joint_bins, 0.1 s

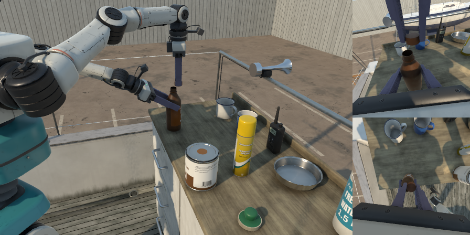R joints 108 -11 125 33 55 89 -136, 639 -264 232, 0 0 -100, -86 -50 0, 31. L joints 80 -10 -105 51 -124 19 -139, 643 -242 122, 56 -64 -53, -75 -66 0, 63. Torso joints 378. Camera -263 -740 609, 78 42 -47, 47 -88 0

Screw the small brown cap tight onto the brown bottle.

127 125 128 129 129 127 130 49 128 128 128 128 128 128 128 117 128
